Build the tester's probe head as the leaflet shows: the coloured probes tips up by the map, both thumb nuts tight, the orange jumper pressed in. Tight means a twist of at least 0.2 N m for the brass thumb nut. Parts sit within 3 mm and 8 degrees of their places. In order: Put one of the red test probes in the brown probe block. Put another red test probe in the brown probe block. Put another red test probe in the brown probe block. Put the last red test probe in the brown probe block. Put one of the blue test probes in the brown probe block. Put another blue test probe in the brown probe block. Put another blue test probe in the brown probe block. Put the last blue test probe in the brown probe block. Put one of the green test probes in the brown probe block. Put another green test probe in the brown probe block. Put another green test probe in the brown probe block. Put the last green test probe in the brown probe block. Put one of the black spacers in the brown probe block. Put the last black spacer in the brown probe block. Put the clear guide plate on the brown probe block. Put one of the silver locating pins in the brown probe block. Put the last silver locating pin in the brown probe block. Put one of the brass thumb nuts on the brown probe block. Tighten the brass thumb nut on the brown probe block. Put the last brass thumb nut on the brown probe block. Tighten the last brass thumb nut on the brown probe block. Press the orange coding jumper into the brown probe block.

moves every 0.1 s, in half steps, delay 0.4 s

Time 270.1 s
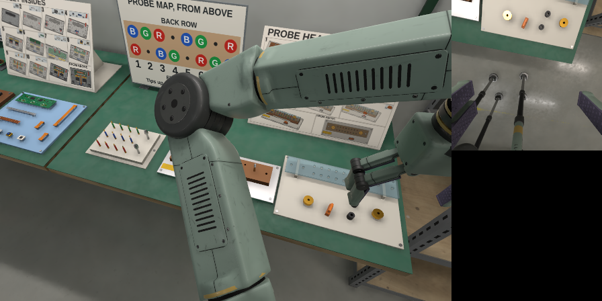C551 R565586294500600500599500489120e490566321

hold
B500502499
B499506497
B498513494
B498519491
B497525488
B497530486
B496534483
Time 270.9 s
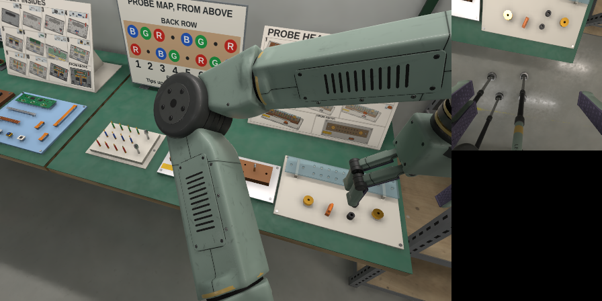C551 R564586293500600500599500488120e488566321

B496537482
B496539481
B495541480
B495541480
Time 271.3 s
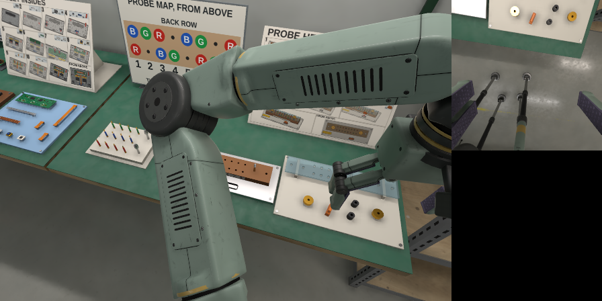C551 R556586291500600500599500483120e481565322

B496539481
B496539481
B496535483
B496531485
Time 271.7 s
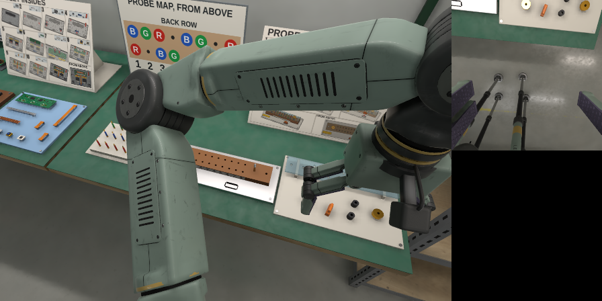C551 R544586288500600500597500478120e472566323

B497526487
B498522489
B498516492
B499509496
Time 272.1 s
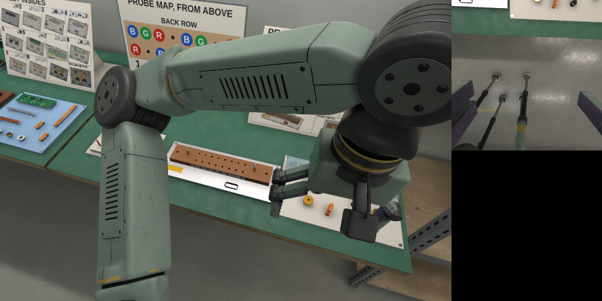C551 R534585286500600500596500473120e464566325

hold
hold
hold
hold
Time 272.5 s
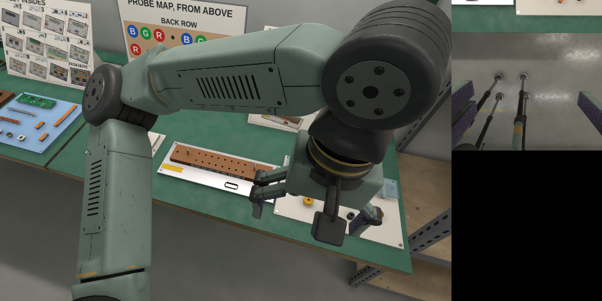C551 R529586286500600500595500470120e460566326

hold
hold
R484506512500494500460e466492493
R466512523500488500460e429484482
R445516538500480500460e395482469
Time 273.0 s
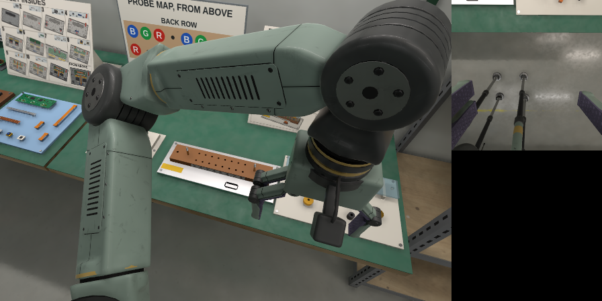C551 R529586286500600500595500470120e460566326

R431522549500474500460e376484455
R422526555500470500460e375500451
R418526556500470500460e384506445
R416526559500470500460e391508437
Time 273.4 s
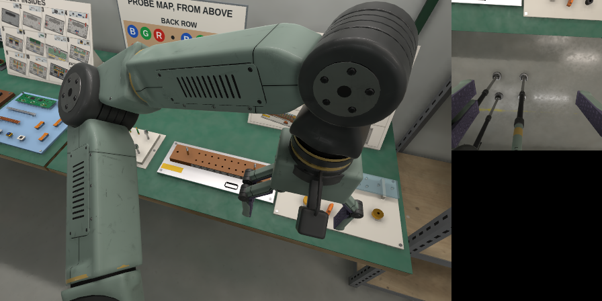C551 R522588291500600500598500479110e446563323

R418526556500470500460e404504430
R416528559500468502460e413506428
R415526561500468502460e425512434
R417526560500468502460e434502428
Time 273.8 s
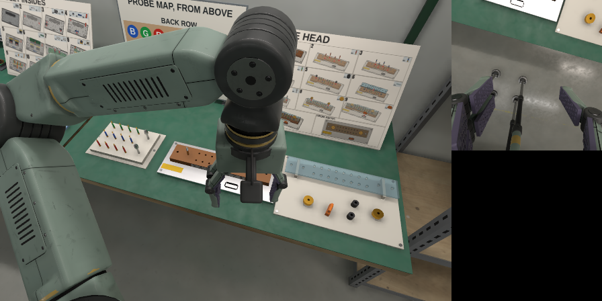C551 R505594303501600500600499501074e420564310

R418526558502470502467e445502432
R416528559502468502500e454518444
R416528559500468500500e460524453
R419526560500470500500e470496445
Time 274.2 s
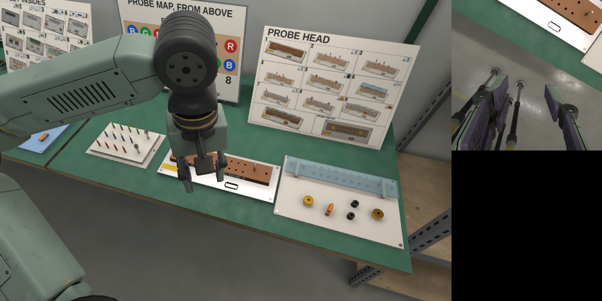C551 R486600316500600499597500525038e403565295

R418526558502470502500e477488450
R416526559502468502500e480504465
R419526560502468502500e483516479
R419528560500470502500e489516486
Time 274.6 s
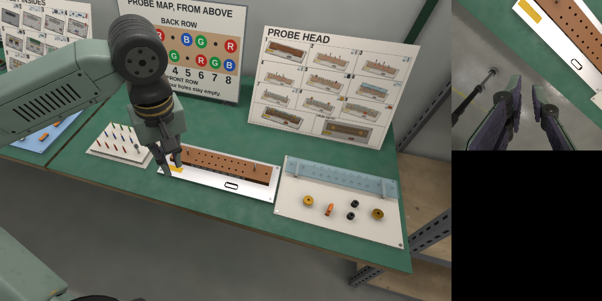C551 R468606329501600499588500547014e394568283

R419526560500470502500
R419526560502468502500
R419526560502468502500
R419528560502470502500
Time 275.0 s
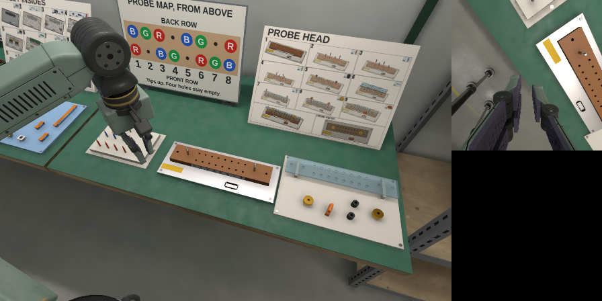C551 R450612341500600499575500566014e390570277

R419528562500468502500
R419528560500468500500
R421526560502470502500
R419526562502470502500
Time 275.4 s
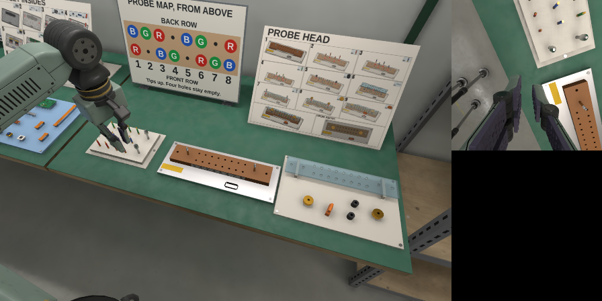C551 R431618354500600500557500582014e389574277

R423528561502470502500
R433532553502474502500
R451532539502480502500
R474532524502488502500
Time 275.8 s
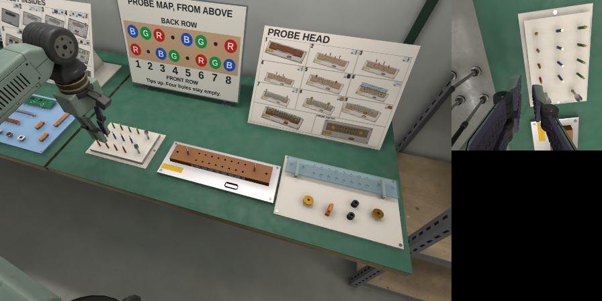C551 R413624367500600499537501593014e390577281

R492532512
R503520505
hold
hold
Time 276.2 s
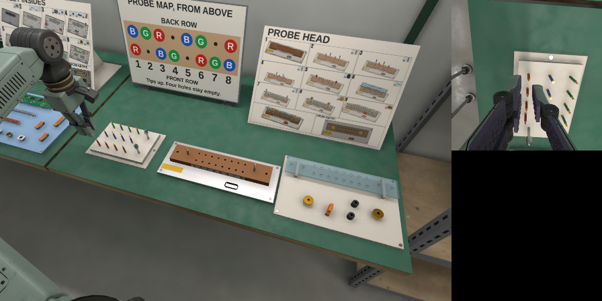C551 R401631375500600500522500598014e391581286

hold
R500500500
hold
R500510500
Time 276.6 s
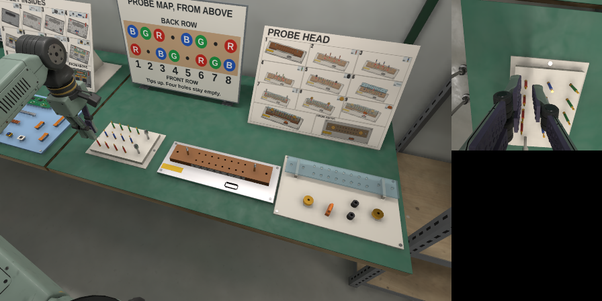C551 R402633375500600500522500598014e391582286

R500528500
R498538498
R498540498
R498530498500498500486
R500514500
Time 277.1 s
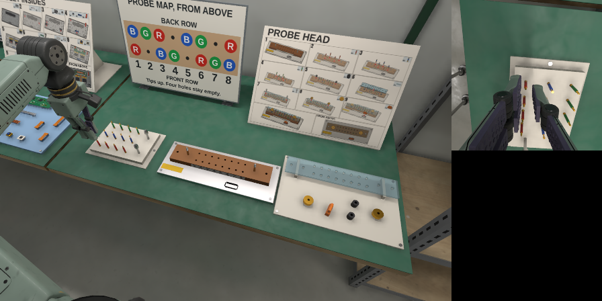C551 R401636375500600500522500598014e391583286

R500504500
hold
hold
hold
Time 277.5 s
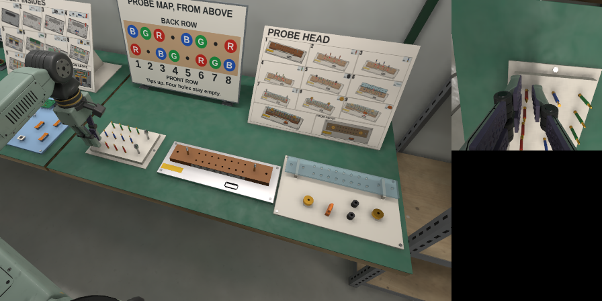C551 R401642375500600500521500598008e390586286

R500490500
R500472500
R502450500
R504430499
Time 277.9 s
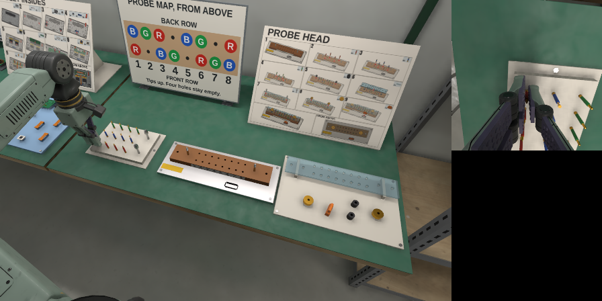C551 R401642375500600500521500598004e390586286

R523434495
R557456488
R584480482
R594494480
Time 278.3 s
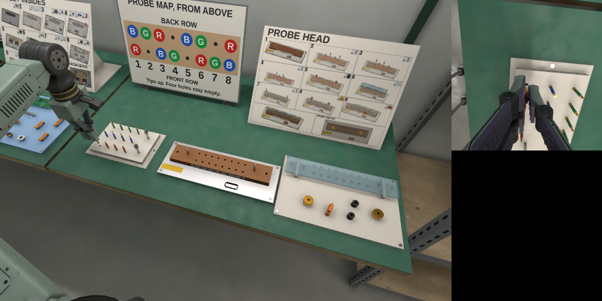C551 R402632375500600500521500598004e391582286

R600500479
R598500479
R600500479
R601500477
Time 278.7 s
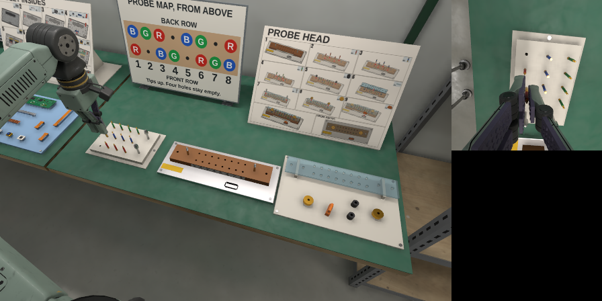C551 R418626372499600501521500598004e392577286

R601500477
R598500479
R598500479
R598500479
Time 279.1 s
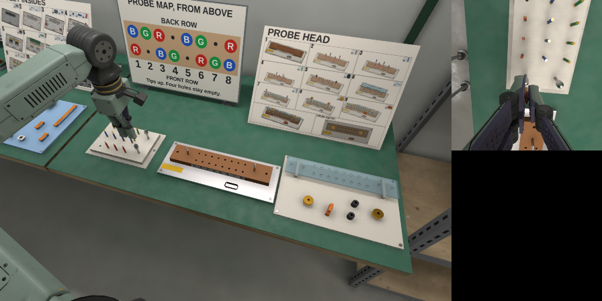C551 R439626367499600500521500598004e395575289

R596500480
R592500481
R570510483
R543526489
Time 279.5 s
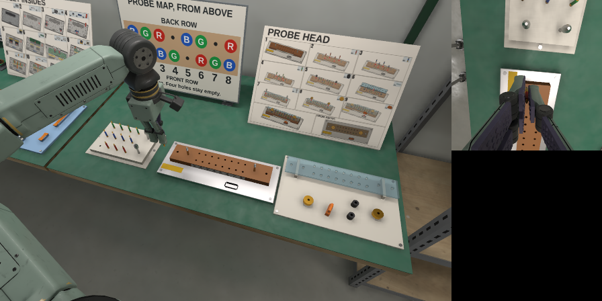C551 R461626362499600500521500598004e400573296

R520536496
R508538500
R502528500
hold
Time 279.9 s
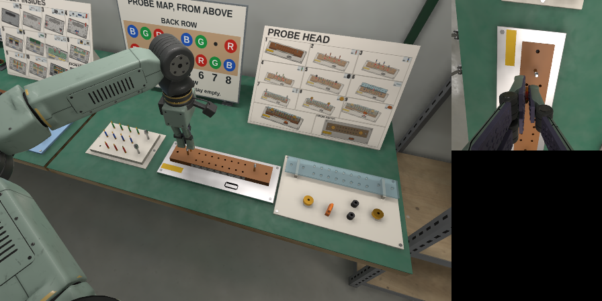C551 R476629359499600500521500598004e406573302

hold
hold
R498512500
R498524500
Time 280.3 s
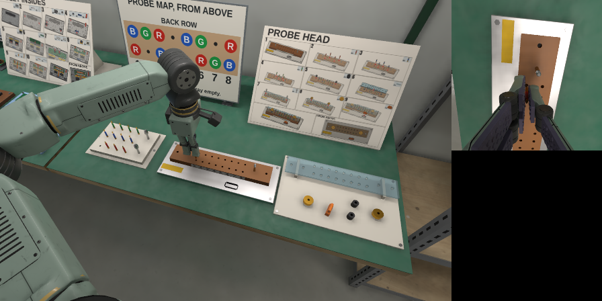C551 R477635359500600500521500598004e406575303

R500528500
R500524500
R500514500
R500504500500500500514
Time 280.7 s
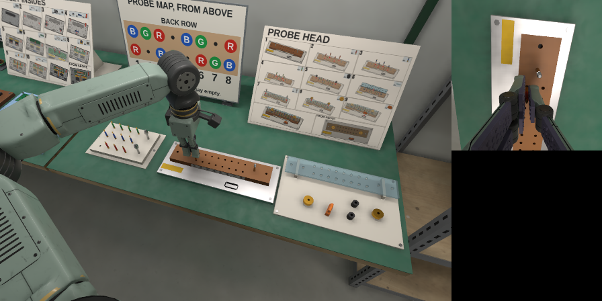C551 R477637359500600500521500598004e406577303

R500498500500500500506
hold
hold
R500496500
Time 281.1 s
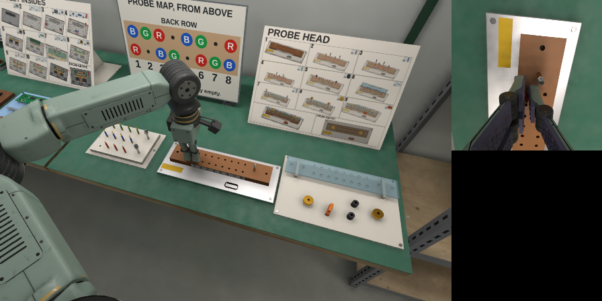C551 R477640359500600500521500598004e405578304

R500480500
R496460501500500500507
R480450504
R461450508
R433470514
R408490519
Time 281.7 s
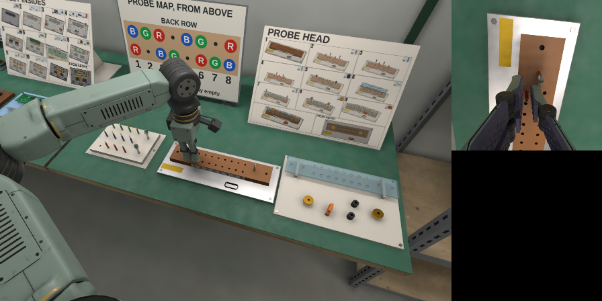C551 R477637359500600500521500598012e405576303

R396502522
R396504522
R394504522
R398504521
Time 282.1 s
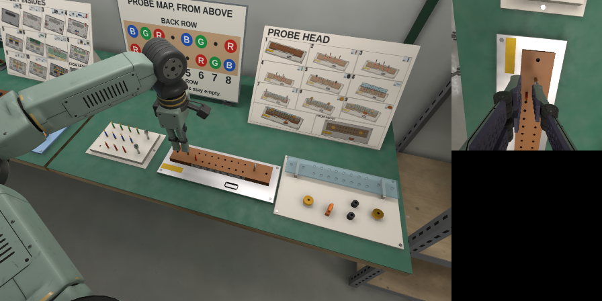C551 R466629361500600500521500598014e400574297

R396504522
R396504522
R400502521
R398502521
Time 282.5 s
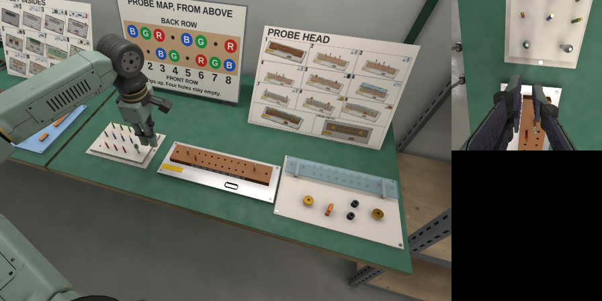C551 R443629366500600500521500598014e394577289

R416508518
R433516514
R463526508
R484530503
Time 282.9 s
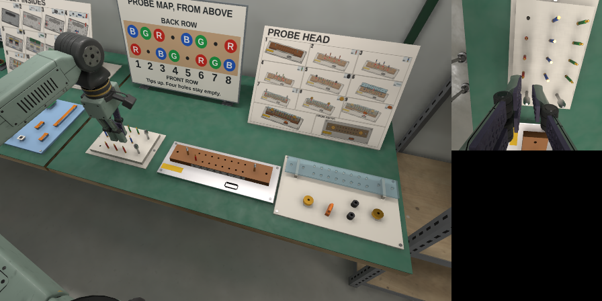C551 R420630370501600500521500598014e391579285

R498520500
hold
hold
hold
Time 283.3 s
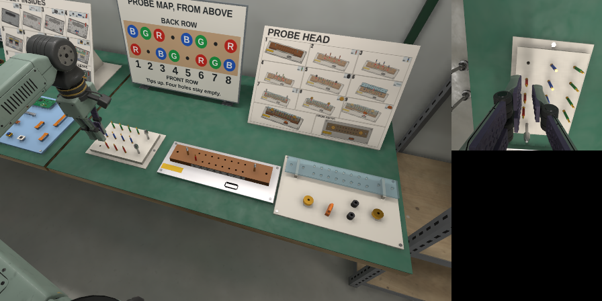C551 R408634373500600500521500598014e390582285

R500512500
R500526500
R500528500
R500524500500500500486
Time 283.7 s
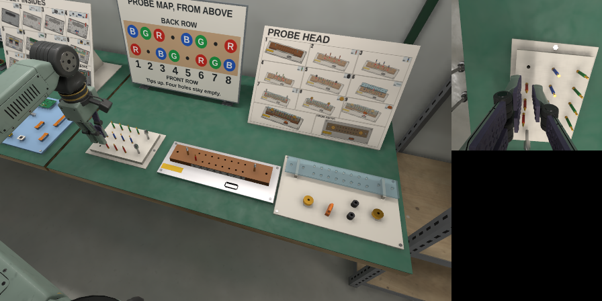C551 R408636373500600500521500598014e390583285

R502514500
R502506500
hold
hold
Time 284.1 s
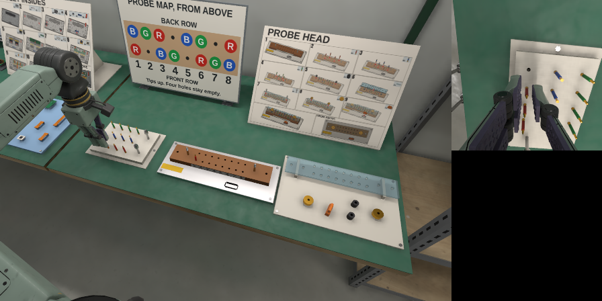C551 R408641373500600500521500598014e390585285

hold
R500498502
R500480500
R500458500
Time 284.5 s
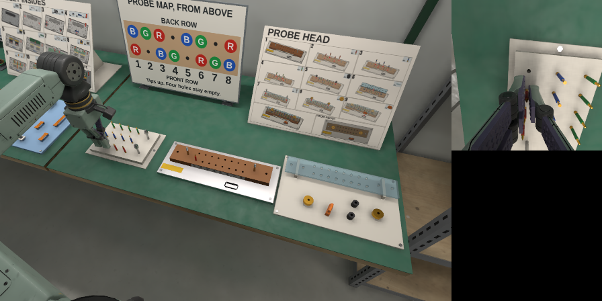C551 R408642373500600500521500598004e390585285

R502438500
R514428499
R546446494
R580474489
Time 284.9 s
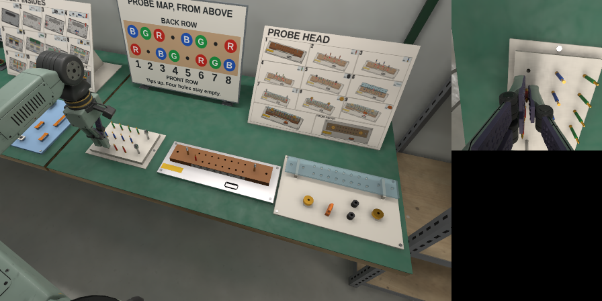C551 R408639373500600500521500598004e390583285

R600492487
R603498486
R605500484
R605500484
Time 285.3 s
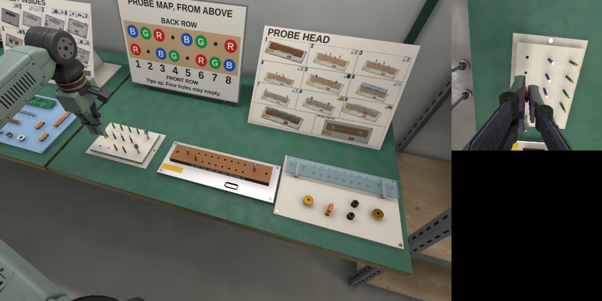C551 R415627372500600500521500598004e392577286

R605500486
R603500486
R607500486
R605500486
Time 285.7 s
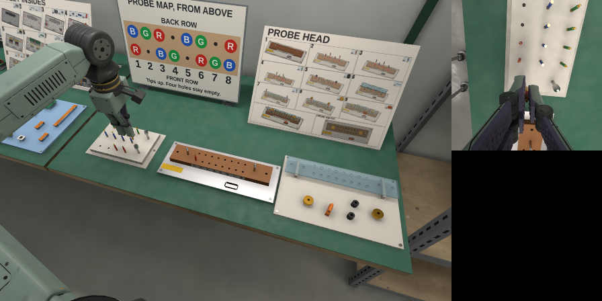C551 R438626369499600500521500598004e396575291

R603500486
R603500484
R597500486
R585504488
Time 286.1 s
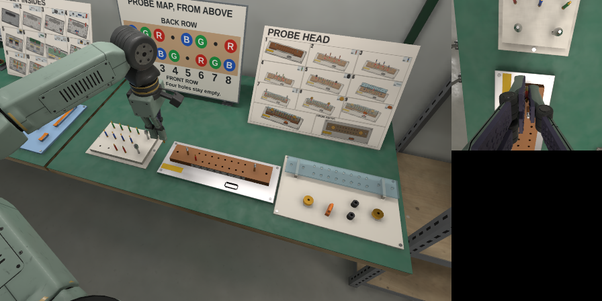C551 R461626366499600500521500598004e403573299

R560520492
R530536496
R510542500
R502536500
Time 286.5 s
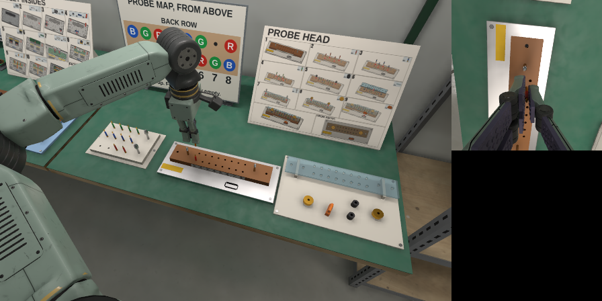C551 R482626363499600500521500598004e413571308

R500522500
hold
hold
hold
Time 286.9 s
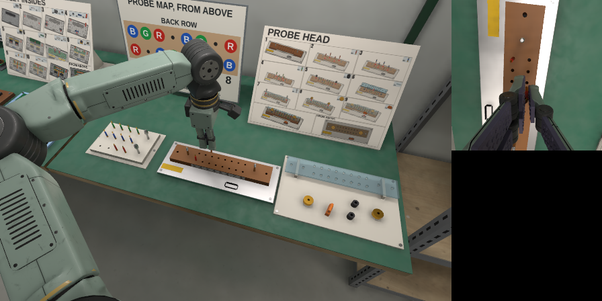C551 R489634362500600500521500598004e415575311

R498510500
R498520500
R500524500
R500522500
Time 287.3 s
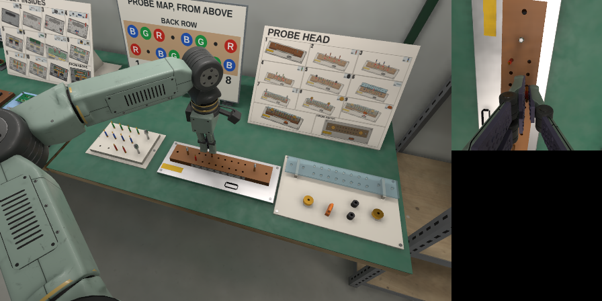C551 R489635362500600500521500598004e414575311

R500512500
R500502500500500500514
R500500500500500500506
hold
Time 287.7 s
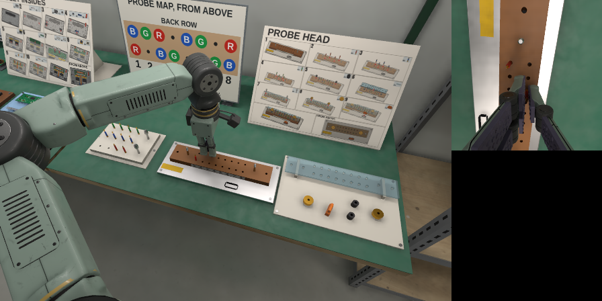C551 R489640362500600500521500598004e414577311

hold
R500496500
R500478500
R496458501
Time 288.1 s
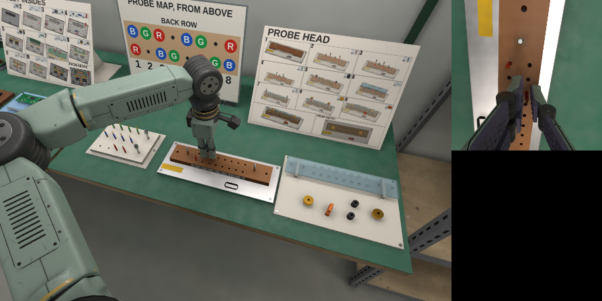C551 R489640362500600500521500598012e414577311

R478448503
R454450506500500500503
R424470510
R402492512
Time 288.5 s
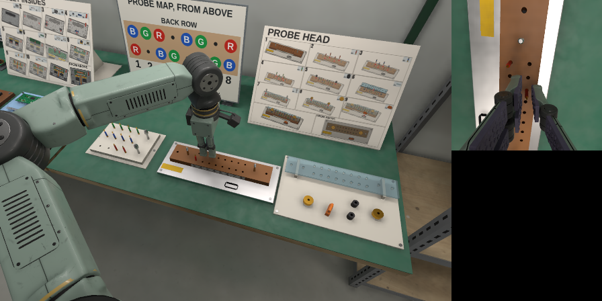C551 R488636362500600500521500598012e414575311

R390504513
R390504513500500500503
R393502514500500500503
R393502514
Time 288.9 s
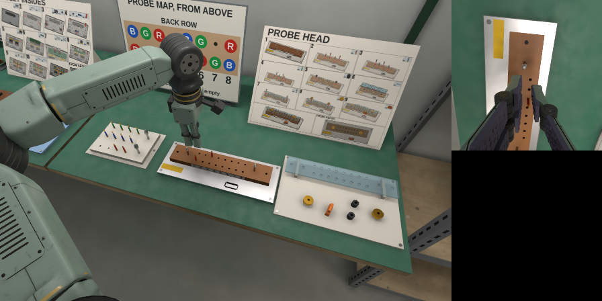C551 R473629364500600500521500598012e406573303

R392504512
R390504513
R390502513
R399502513
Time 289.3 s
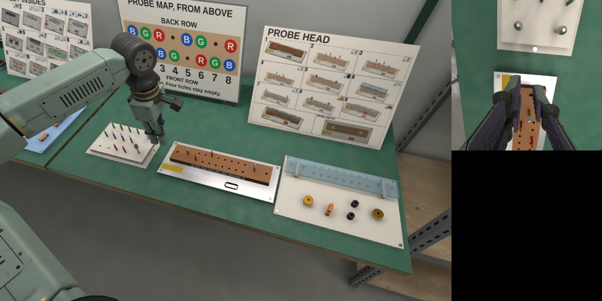C551 R449629367501600500521500598015e397576293

R410508511
R426516509
R456526505
R484530501
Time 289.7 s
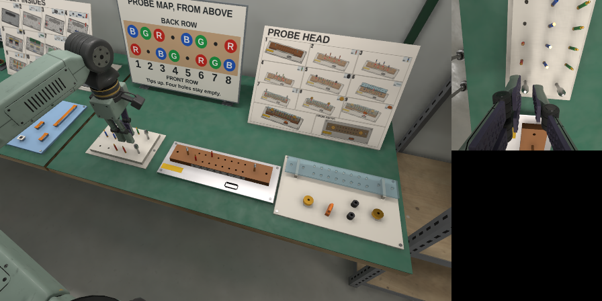C551 R426630370501600500521500598015e392578286

R496520501
R500506502
hold
hold
